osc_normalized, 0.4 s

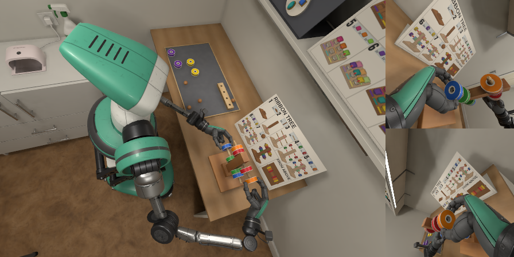R 461 -403 1028, -1 100 4, 98 1 -20, 47, tips 15 14 124, 24 76 125, 7 77 125, -10 43 56, -22 42 51. L 456 -194 926, 3 -100 4, -98 -3 20, 46, tips 15 -16 124, 24 -77 125, 6 -76 125, -10 -43 56, -22 -42 51. Base. Camera 92 -413 1783, 24 37 -90, 94 -30 13

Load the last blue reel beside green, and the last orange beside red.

[-0.003, 0.058, 0.002, 0.000, 0.000, 0.000, 0.32, 0.000, 0.000, 0.000, 0.000, 0.000, 0.000, 0.000, 0.000, 0.000, 0.000, 0.000, 0.000, 0.000, 0.000, 0.000, 0.000, -0.059, 0.006, 0.000, 0.000, 0.000, 0.35, 0.008, 0.000, 0.006, 0.000, 0.000, 0.000, 0.000, 0.000, 0.000, 0.000, 0.000, 0.000, 0.000, 0.000, 0.000, 0.000, 0.000, 0.000]
